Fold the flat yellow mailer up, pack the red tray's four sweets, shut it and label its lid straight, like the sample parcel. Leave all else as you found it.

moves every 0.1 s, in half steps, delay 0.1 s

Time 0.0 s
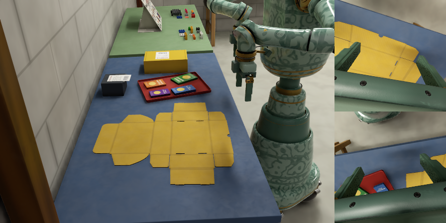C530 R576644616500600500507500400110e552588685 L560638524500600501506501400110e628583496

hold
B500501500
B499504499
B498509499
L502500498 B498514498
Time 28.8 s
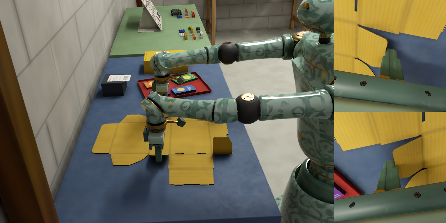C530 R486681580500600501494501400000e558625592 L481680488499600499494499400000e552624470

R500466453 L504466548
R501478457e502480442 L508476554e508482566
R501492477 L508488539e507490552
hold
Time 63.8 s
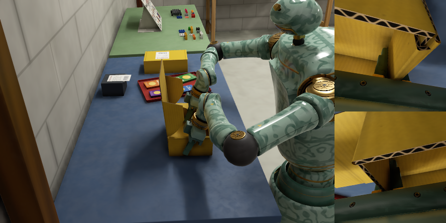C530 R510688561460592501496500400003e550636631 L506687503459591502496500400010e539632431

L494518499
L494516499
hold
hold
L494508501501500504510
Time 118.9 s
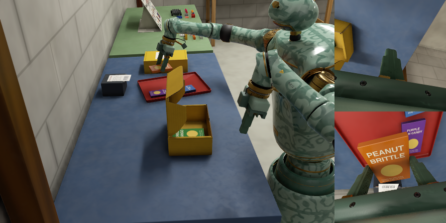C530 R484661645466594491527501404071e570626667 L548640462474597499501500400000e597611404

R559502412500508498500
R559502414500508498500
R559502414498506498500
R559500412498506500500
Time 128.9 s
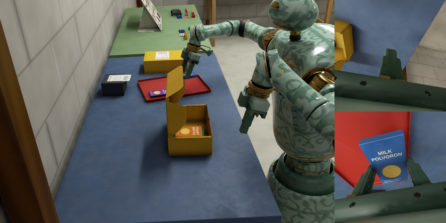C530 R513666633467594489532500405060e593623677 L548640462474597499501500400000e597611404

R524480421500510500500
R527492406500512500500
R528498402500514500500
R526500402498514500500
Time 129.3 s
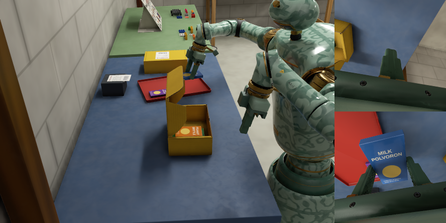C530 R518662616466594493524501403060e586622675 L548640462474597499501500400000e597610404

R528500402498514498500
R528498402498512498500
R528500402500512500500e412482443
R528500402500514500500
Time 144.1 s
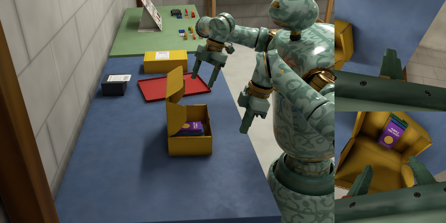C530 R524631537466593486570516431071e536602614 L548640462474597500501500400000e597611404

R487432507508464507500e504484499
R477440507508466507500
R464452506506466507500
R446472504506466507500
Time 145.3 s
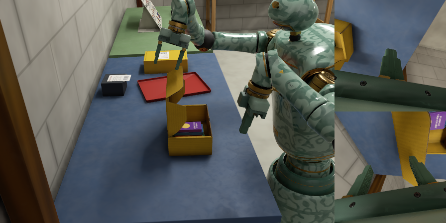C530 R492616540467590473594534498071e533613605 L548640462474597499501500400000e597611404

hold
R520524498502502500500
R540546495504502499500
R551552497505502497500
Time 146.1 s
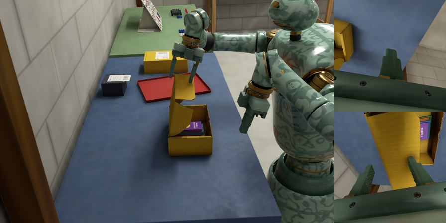C530 R506631539472594481596528498060e534617610 L548640462474597500501500400000e597611404

R543562499512502489500e500520498
R534560499512502491500
R526556498513504495500
R524552499515504501500
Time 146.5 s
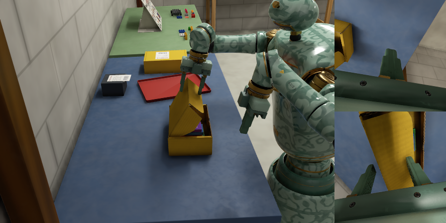C530 R515645538478597491598522498061e534620610 L548640462474597500501500400000e597611404

R522548499512502508500
R520546498510502516500
R520546500507502523500e501528494
R518540500503500524500
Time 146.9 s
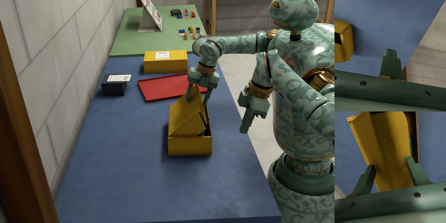C530 R519655538470595501595530498061e534621608 L548640462474597500501500400000e597611404

R514532499500500518500
R508526500501500512500
R506520501
R506518501499500496500
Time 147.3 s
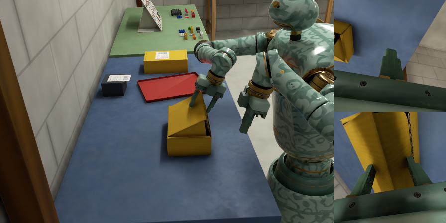C530 R522662538458591501591542498062e534626608 L548640462474597500501500400000e597611404

R504514499500500490500
R500508500500500490500
hold
hold
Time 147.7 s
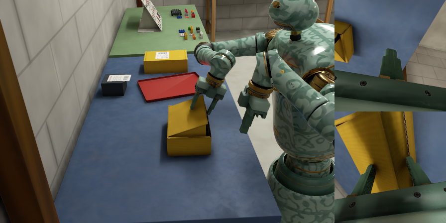C530 R523664538462593501593538498060e534629608 L548640462474597500501500400000e597611404

hold
R500500500500500500500
hold
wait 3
R498494500499500504500 L500498502
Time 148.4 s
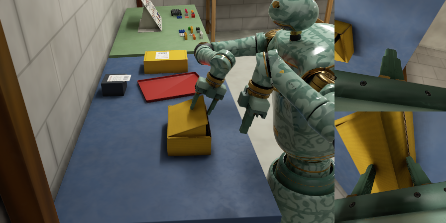C530 R523664538462592501592538498061e534629608 L548640462474597500501500400000e597611404

R496492501500500508500 L503498503
R500498500500500500500 L503498503
R504506499500500492500
hold
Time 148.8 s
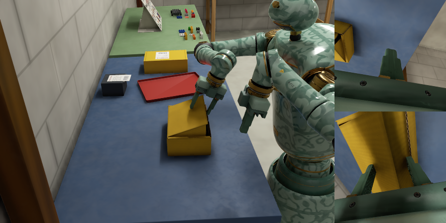C530 R523664538460592501592540498061e534628608 L548640463474597499501500400000e597610404

R502502502500500498500
hold
hold
R502510502499500486513
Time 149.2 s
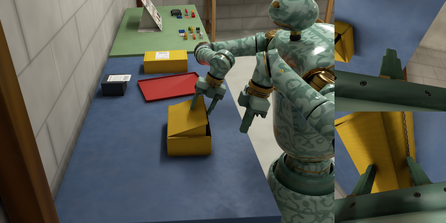C530 R523664538463593501593537498061e534629608 L548640463474597500501500400000e597610404

R505520503500500471517
R507524503499500467500
R508522500498500470500
R506524501499500478500e504526499
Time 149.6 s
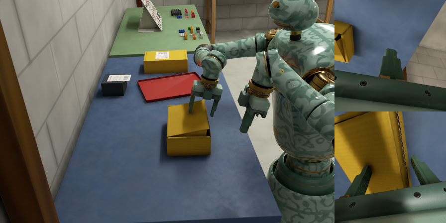C530 R524668538481598500598519498078e535631609 L548640463474597500501500400000e597610404

R504522501501500485500e503524497
R504518501
R504512501
hold
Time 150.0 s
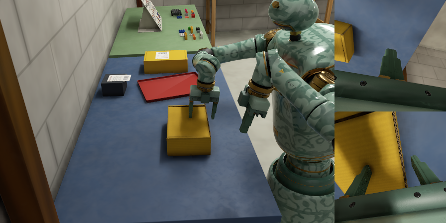C530 R525672538489599500599511498078e535635609 L548640463474597500501500400000e597610404

R504508501
hold
hold
R510482500500500502500
R515454503500500508497
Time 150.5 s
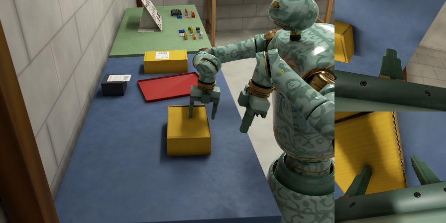C530 R525672538488599500599512498079e535636609 L548640463474597500501500400000e597610404

R506434511500502518500
R493436526501502522496e499446523
R470460551500500520500e506482548
R449488575501500516495e514516566
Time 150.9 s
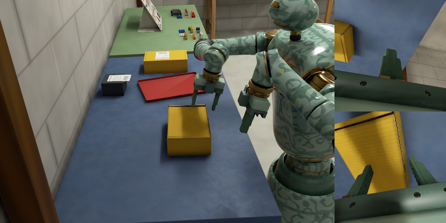C530 R526660541476597500597524497071e534624612 L548640463474597500501500400000e597610404

R441502585501500514500e522534573
R439502587501500514495e528538572
R441502586501500516500e530542565
R439502585501502516494e533546558
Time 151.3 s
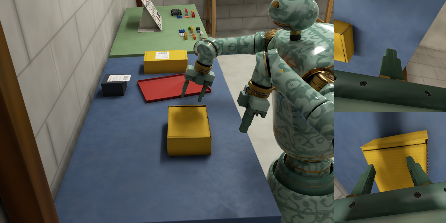C530 R513659558465594500594535497061e539630627 L548640463474597500501500400000e597610404

R439502585501502514500e535548550
R439502587503500514495e538550545
R441502586503500516500
R441502585501502516495
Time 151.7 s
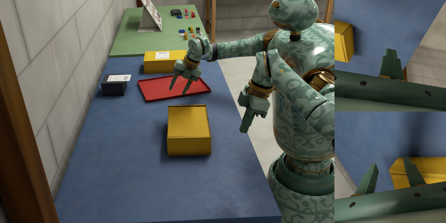C530 R500660577456590501590544497050e546641639 L548640463474597500501500400000e597611404

R439502585501502516500
R439502585501500516495
R441502585501500516500
R441500585501500516495
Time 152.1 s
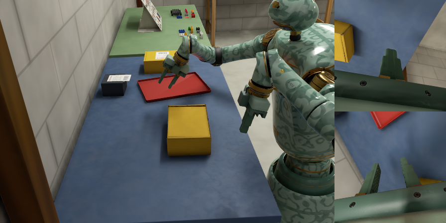C530 R486660596446584502584554497040e555649646 L548640463474597500501500400000e597610404

R438500583501500516500
R438500583499500516495e521514514
R441500585499502516500
R440500583499502516495
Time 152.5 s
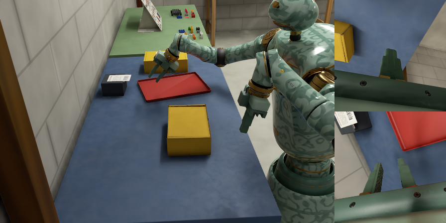C530 R472661615437577502577563498030e560652650 L548640463474597500501500400000e597610404

R438500583501500516500
R439500585501500516495
R440498583499500516500
R443498578499500516500
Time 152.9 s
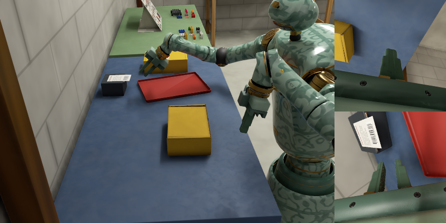C530 R459661634429570503570571498020e562652652 L548640463474597500501500400000e597610404

R465498546
R488498513
hold
hold
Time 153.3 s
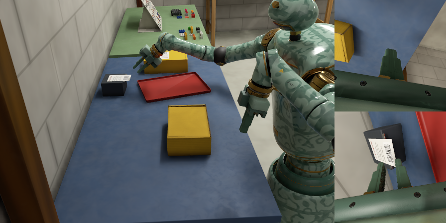C530 R451661645424565503565576497020e561650652 L548640463474597500501500400000e597610404

hold
hold
R489520498
R477540499
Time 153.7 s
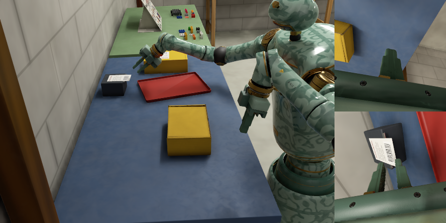C530 R451662644424565503565576497020e561650652 L548640463474597500501500400000e597610404

R471544500
R470536502
R467522501
R467506501500500500493
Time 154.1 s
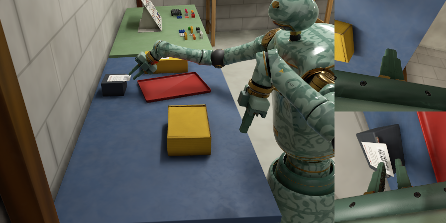C530 R444671644424565503565576497020e557652647 L548640463474597499501500400000e597610404

R480488500
R494478499500500502493
R494478501
R492486500500500500497
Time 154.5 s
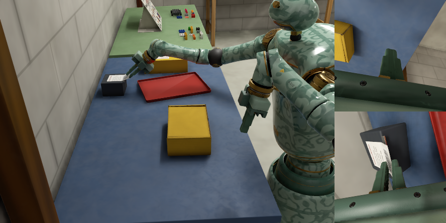C530 R441668645424565503565576498009e553649644 L549640463474597499501500400000e597610404

hold
R496500501500500500497
hold
hold
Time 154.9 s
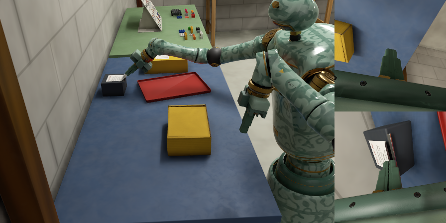C530 R439667644424564503564576497000e552648643 L548640463474597500501500400000e597610404

hold
R498480502
R492458502
R484440499
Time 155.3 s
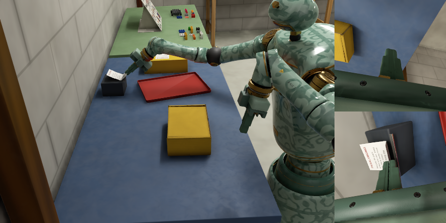C530 R438664645424565503564576498000e551647643 L548640463474597499501500400000e597611404

R478436501
R478426501500502500500
R487422495
R511434475
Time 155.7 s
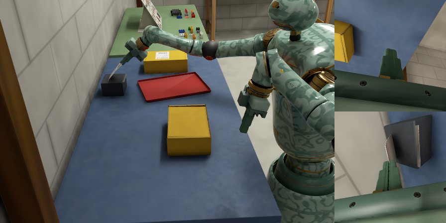C530 R434649645424565503565576497000e545637639 L548640463474597499501500400000e597610404

R535458452
R551482432
R558498420
R563504415
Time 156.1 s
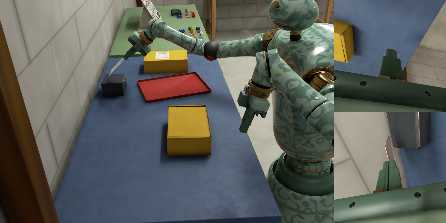C530 R442641633424565504565576497000e547638640 L548640463474597499501500400000e597610404

R563504413
R563504413
R563506413
R565506412
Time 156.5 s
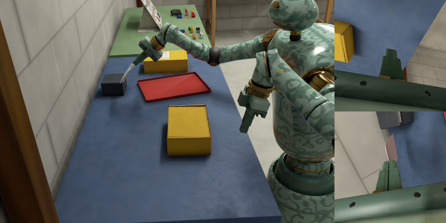C530 R455642614424564504564577497000e550646641 L548640463474597500501500400000e597610404

R565506412
R563504413
R563506413500498498500
R563506411
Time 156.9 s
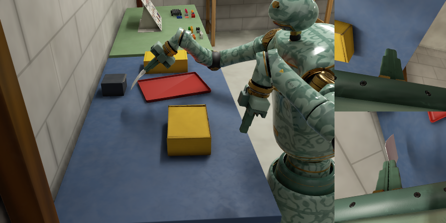C530 R469643595424564504564577497000e550651638 L548640463474597499501500400000e597610404

R563504413
R565504412
R565504412
R565504412498498500500e481498449
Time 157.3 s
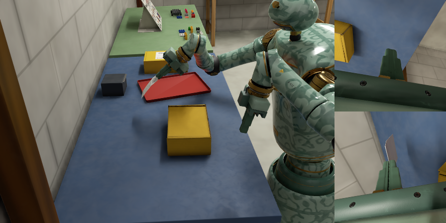C530 R483644577424565503565576498000e547653629 L548640463474597499501500400000e597610404

R564504410e472466467
R563502411e463426479
R563504415e458400478
R563504415e462384467
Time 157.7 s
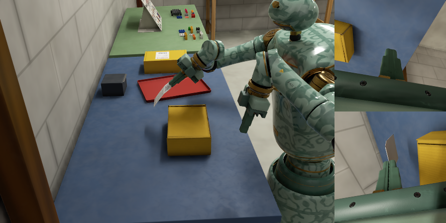C530 R497644557423564502564577498000e541646621 L548640463474597499501500400000e597610404

R565504414e469374450
R565502414e479374431
R561504421e491386422
R538504451e499430449
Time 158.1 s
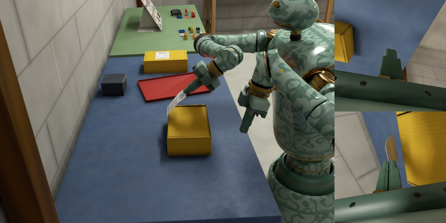C530 R510645539423564503564577498000e534619610 L548640463474597499501500400000e597610404

hold
hold
hold
R510526498
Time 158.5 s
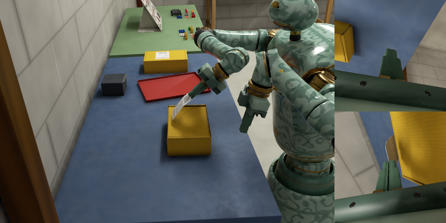C530 R513645535424564503564576498000e534610603 L548640463474597499501500400000e597610404

R518552498500498500500
R524554499
R529544500
R528540498e499520488
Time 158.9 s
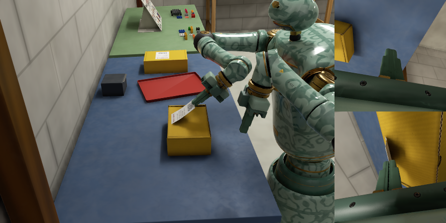C530 R517655535424564502564577498000e533614602 L548640463474597500501500400000e597610404

R520540500
R512536499
R508532500
R506522499
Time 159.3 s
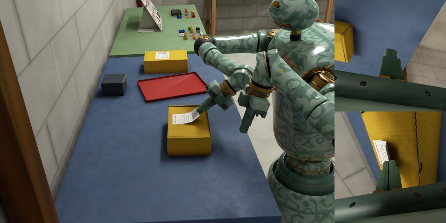C530 R521664535423564502564577498000e533619600 L548640463474597499501500400000e597610404

R504514499500500498510
R502506502500500498509
hold
hold
